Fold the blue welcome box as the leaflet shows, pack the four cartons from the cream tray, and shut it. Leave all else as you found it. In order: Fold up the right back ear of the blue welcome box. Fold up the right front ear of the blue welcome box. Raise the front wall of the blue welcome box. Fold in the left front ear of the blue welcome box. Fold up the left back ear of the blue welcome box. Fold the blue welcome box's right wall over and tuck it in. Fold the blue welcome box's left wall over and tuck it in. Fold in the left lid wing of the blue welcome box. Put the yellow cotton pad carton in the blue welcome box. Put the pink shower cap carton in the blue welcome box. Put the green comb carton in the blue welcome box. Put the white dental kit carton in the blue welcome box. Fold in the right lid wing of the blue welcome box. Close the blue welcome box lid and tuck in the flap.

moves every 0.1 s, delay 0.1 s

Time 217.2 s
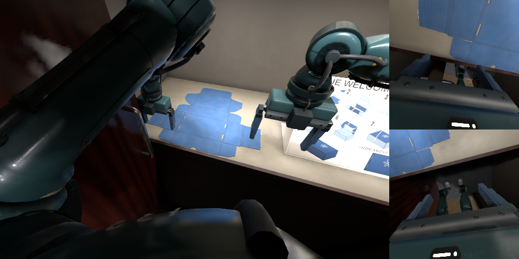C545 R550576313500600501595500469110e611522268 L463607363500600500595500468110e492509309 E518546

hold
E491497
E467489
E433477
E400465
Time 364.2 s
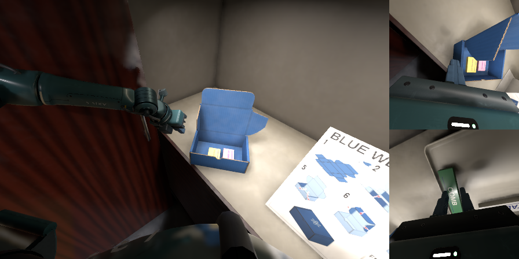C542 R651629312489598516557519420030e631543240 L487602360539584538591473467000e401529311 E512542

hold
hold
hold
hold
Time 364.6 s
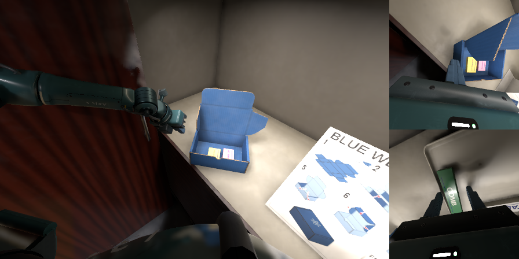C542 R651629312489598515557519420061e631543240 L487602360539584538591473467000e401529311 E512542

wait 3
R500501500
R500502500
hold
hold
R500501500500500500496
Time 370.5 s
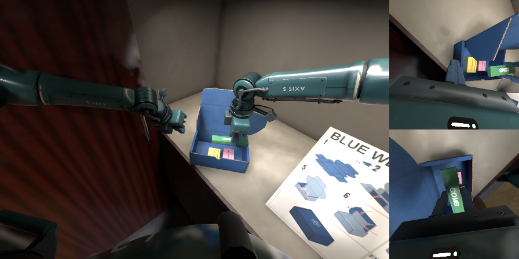C542 R528605348500600507484507402032e579524296 L487602360539584538591473467000e401529311 E512542

R499545506501503499500
R502539503
R501529501
R500519500
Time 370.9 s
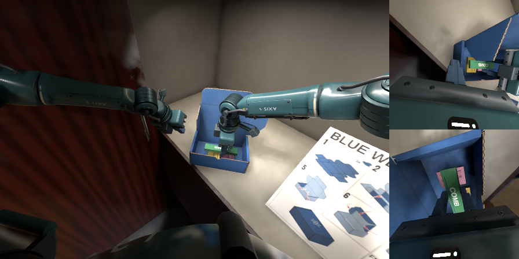C542 R527623349502600508480509402032e574534299 L487602360539584538591473467000e401529311 E512542

R501510501
R501504500
hold
hold
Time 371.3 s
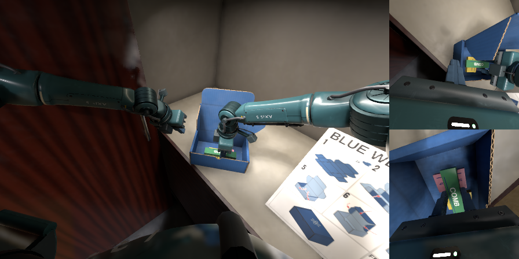C542 R527626350502600509480509402032e574536299 L487601360539584538591473467000e401529312 E512542

R501502500499501500512
R501499500
R501487499500500500500
R503471497500499501500
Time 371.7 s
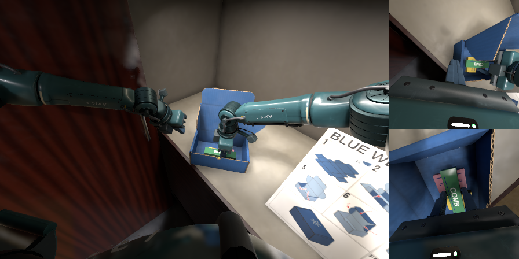C542 R527626350502600508479509403044e575534298 L487602360539584538591473467000e401529311 E512542

R510462491499498502500e519473491
R520461486497496504500e529473486
R533466483494493504500 L500500500
R543474483492490504500
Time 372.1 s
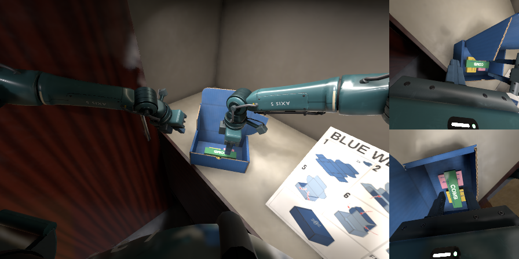C542 R533610346498600506483506402044e586524293 L487601360539584538591473467000e401529311 E512542

R549480486491490503500
R552485491491491503500
R553489498492493502500
R555493504493496501500
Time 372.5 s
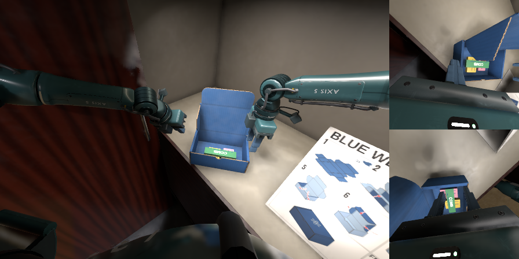C542 R554602341493600494497493400044e600524285 L487601360539584538591473467000e401529311 E512542

R554497510495499500500
R554500514496500499500e504506498
R554501513496502499500
R554502508496504499500
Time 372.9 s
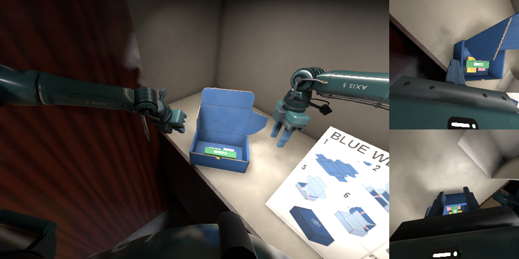C542 R577601345494599486498486401044e603527283 L487601360539584538591473467000e401529311 E512542

R555504498496506498500
R553504487496508497500
R550505476496510497500
R546505468496511497500
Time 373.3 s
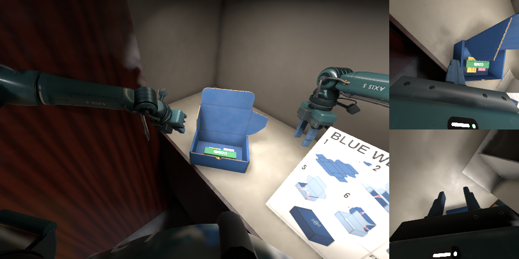C542 R597602344494598481490481402044e606530281 L487601360539584538591473467000e401529311 E512542

R541505462496512497500e526495470
R537505460497512497500e525493468
R536505458497511498500e526501464
R535504458497511498500e525508462
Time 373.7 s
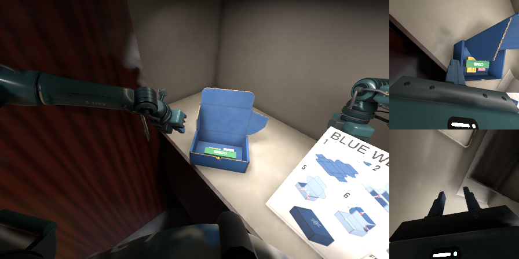C542 R617605327495597477471476407044e620529265 L487601360539584538591473467000e401529311 E512542

R537505458498512499500e522506462
R538504459499511499500e519505462
R537503461500511500500e516506462
R538503462501511501500
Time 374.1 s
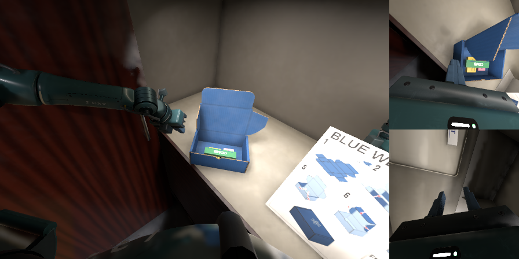C542 R632606309492597476456475414044e628532248 L487601360539584538591473467000e401529311 E512542

R540504462502511502500
R540505464503510502500
R538509464503511501500
R534512465502511501500
